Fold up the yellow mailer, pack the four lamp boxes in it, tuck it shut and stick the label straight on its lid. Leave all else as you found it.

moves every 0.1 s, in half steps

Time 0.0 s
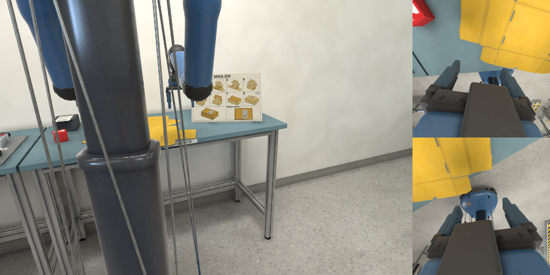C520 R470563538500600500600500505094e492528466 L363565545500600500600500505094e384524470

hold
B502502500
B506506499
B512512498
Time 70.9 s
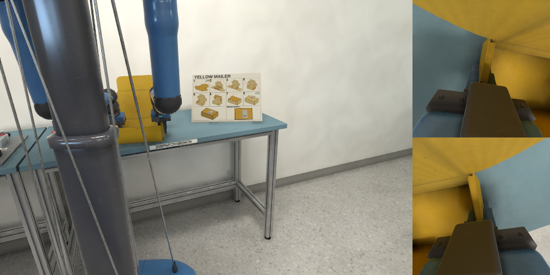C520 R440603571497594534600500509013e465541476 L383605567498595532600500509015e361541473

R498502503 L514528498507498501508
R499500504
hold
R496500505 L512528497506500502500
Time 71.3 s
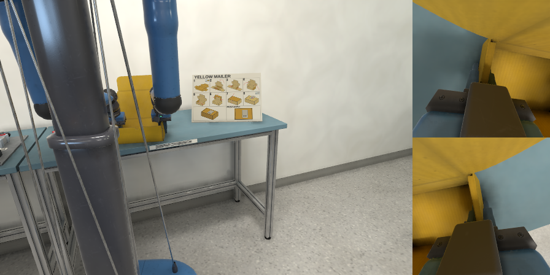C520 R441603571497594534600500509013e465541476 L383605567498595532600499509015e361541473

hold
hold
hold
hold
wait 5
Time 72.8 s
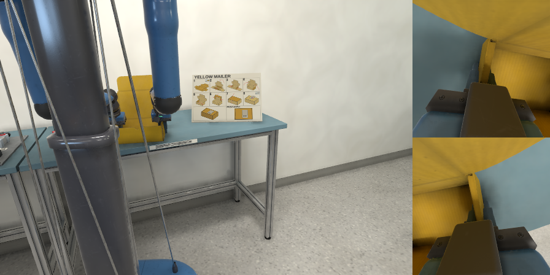C520 R441603571497594534600500509014e465541476 L383605567498595532600499508015e361541473

R489524504500498500500
R490528503498500499508
R490532503
R490532503497500500508
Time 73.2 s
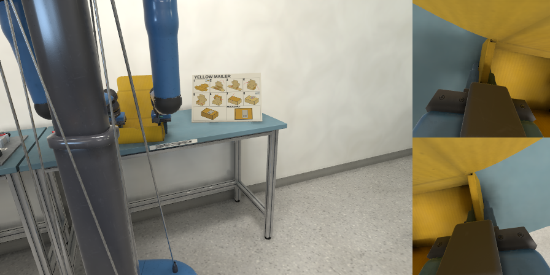C520 R440603571497594535600500509015e465541476 L383605567498595532600499508015e361541473

R490534503
R490532503500500500508
hold
hold
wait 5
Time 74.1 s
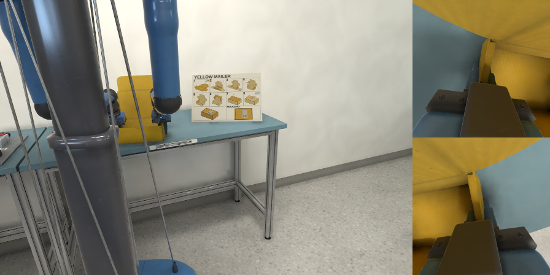C520 R440604571497594534600500509016e465541476 L383605567498595532600499508015e361541473

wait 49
R491530505503500500500
hold
hold
hold
hold
hold
hold
hold
hold
hold
hold
hold
hold
hold
hold
hold
hold
hold
hold
hold
hold
hold
hold
hold
hold
hold
hold
hold
L510528500
hold
hold
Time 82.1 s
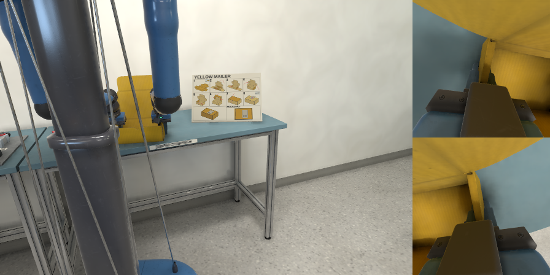C520 R440604571497594533600500509016e465541477 L383605567498595532600500509015e361541473

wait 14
R491528505
hold
hold
hold
R491526505503500500490
R493518505
R493508505
R496500505
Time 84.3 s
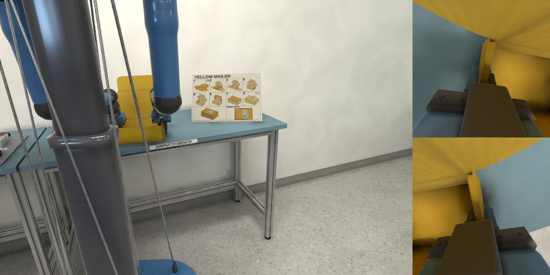C520 R441604571497595533600500509014e465541476 L383605567497595532600500509015e361542473

R498492506
R495490506506500499493
R497490508
hold
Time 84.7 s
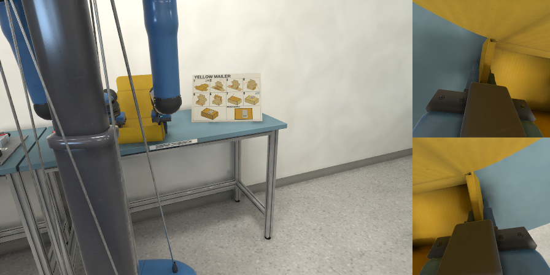C520 R441603570498595533600499508013e465542476 L384605567498595532600499508014e361542472

hold
hold
hold
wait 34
R495496509505498504508
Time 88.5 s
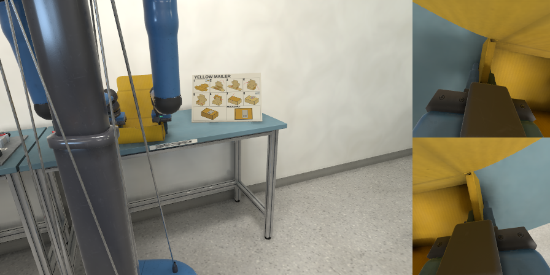C520 R441603571498595533600499508013e465541476 L384605567498595532600499508014e361542472

R498498509
R498502509
R500506510
R501510508
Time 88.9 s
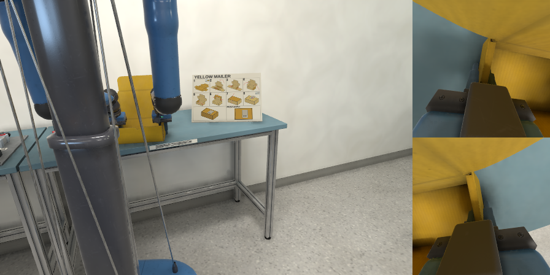C520 R441604571497594533600500509014e465541476 L384605567497595532600500509014e361541473

R499514507
R499520507
R499524507
R499526507
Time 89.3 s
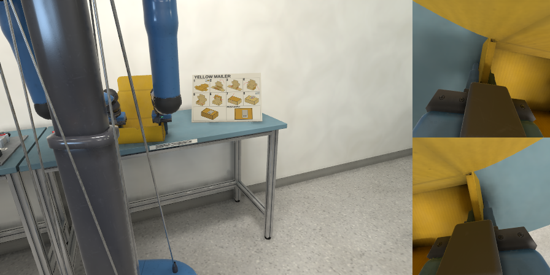C520 R441604571497594533600500509014e465541476 L384605567497595532600500509014e361541473

R499528507
hold
R501528506502498501508
hold
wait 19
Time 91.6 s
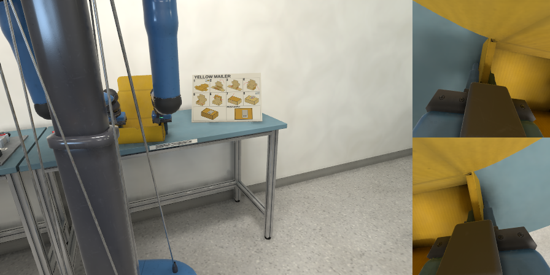C520 R441604571497594534600500509014e465541476 L384605567497595532600500509014e361541473

hold
hold
R499526507
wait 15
R499526507502500501540 L506528499507500501540
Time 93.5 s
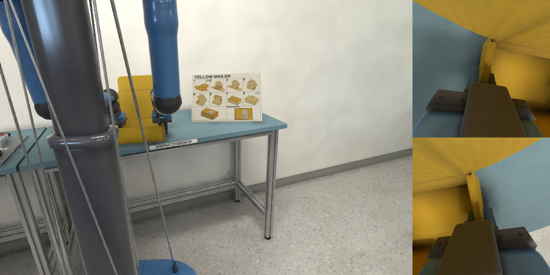C520 R441604571497594533600500509014e465541476 L384605567497595532600500509014e361541473

R499526507502500501540 L506528499507500501540
R499526507503498500540 L506528499506500502540
R499526507503498500540 L506528499506500502540
R499526507503500502540 L507528501507500501540
R499526507503500502540 L507528501507500501540
R499526507503498500540 L506528499506500502540
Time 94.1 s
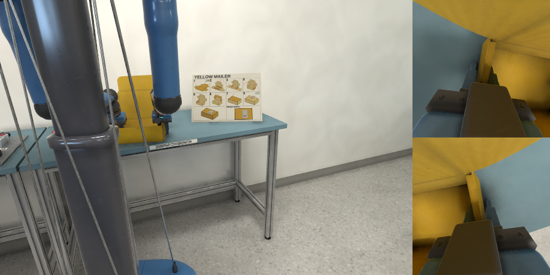C520 R441604571497594533600500509031e465541476 L384604567498595533600499508031e361541473

R502524507503500500540 L503528500505498504540
R502524507503500500533 L503528500505498504532
R502526507 L503528500508498503500
hold
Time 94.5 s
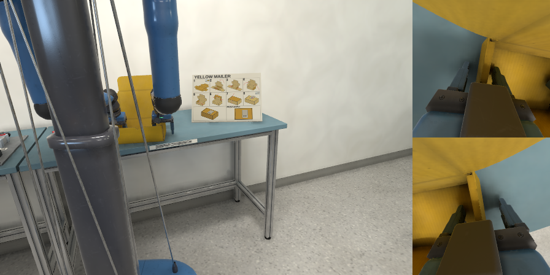C520 R441604571497594533600500510078e465541476 L384605567499595532600498508054e361541473

L503528500
hold
hold
R501522508 L503522500
R499506507 L501500498
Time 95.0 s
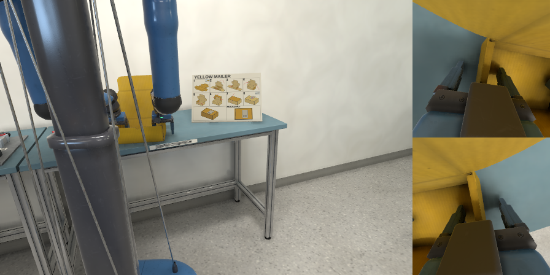C520 R441604571497594533600500510078e465541476 L384604567499594533600498508078e361542473

R499488507 L501470498
R498464506 L498428503
R496442499 L487402500505502497500
R495430491504500501500 L461410498504508485500
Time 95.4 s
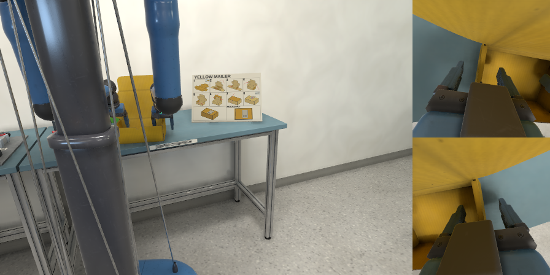C520 R441597572497594534600500509078e465542475 L384591567499594535600498508078e360542470

R496428486504500501500 L433432498504512475500
R502430481506500502500 L408460501506518469500
R508432473508500503500 L391482506508522468500
R514438463509500505500 L381490506507522478500
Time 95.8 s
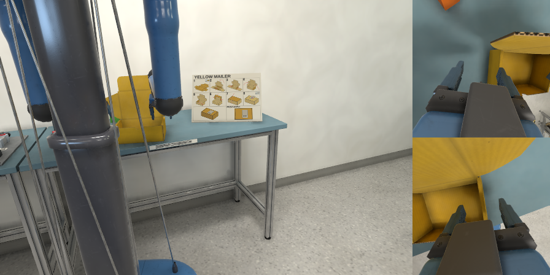C520 R441583568496593538600501510078e467542470 L368581567521591537598479496078e359542467

R519444456512500507500 L376492502509522492500
R520452455512498507500 L372494498508524506500
R519460456511498506500 L370496497507524513500
R514470466509500505500 L369498499506524518500
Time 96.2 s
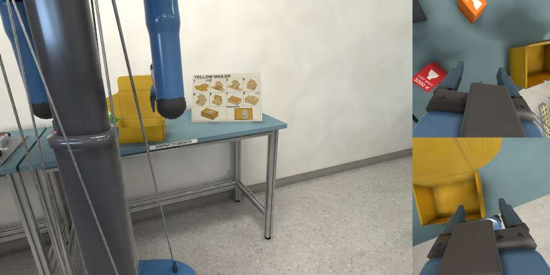C520 R445569557490588546599505511078e470541457 L336578567531587537594477475078e355541476

R509480476506500502500 L369498499506524518500
R504490488 L366498499506524518500
L368498500505524519500
R502502501 L373498499504524518500
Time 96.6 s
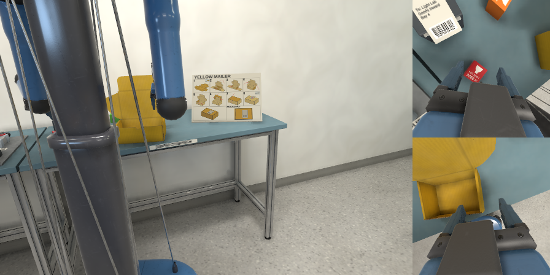C520 R446566554489587549599506511078e472540452 L310578567528589537590489459078e343538486

R502502501502500501500 L380498497505524517500
L406496497503518512500
L437496499501510508500
R501500498 L469498501501504506500
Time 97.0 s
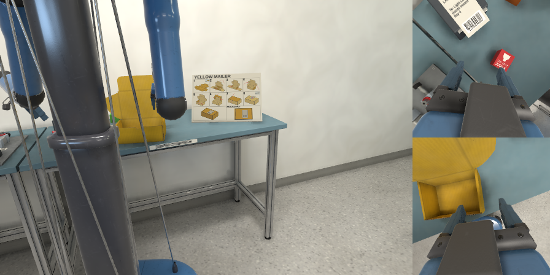C520 R446566554489586549599506511078e472540452 L286577566525590536583499444078e331533492

L492500501500502503500
hold
hold
hold
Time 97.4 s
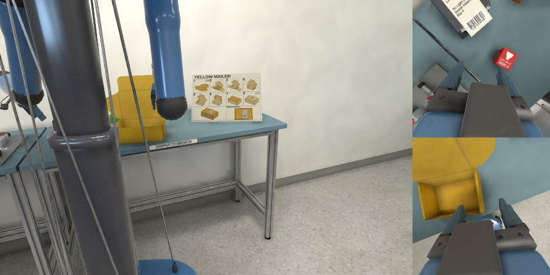C520 R447566554489586549599507511078e472540451 L285577566524590536583500444078e330533493

hold
B502498498
B508491492
B516481483
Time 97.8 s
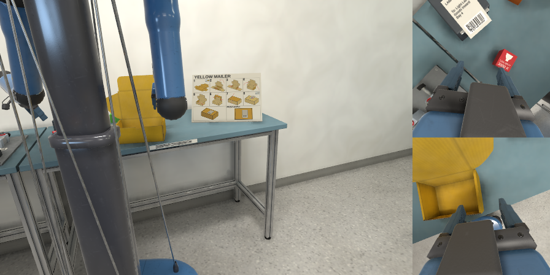C520 R447566554489586549599506510078e473540452 L286577567524590536582500443078e332533495

B523471475
B528465470
B531461467
B531461466
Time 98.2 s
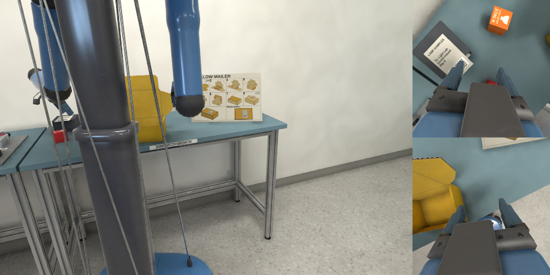C520 R474567564494586550600506501078e488540459 L314577592528590533576500436078e352533514

B528464468
B523470473
B517478480
B510488489
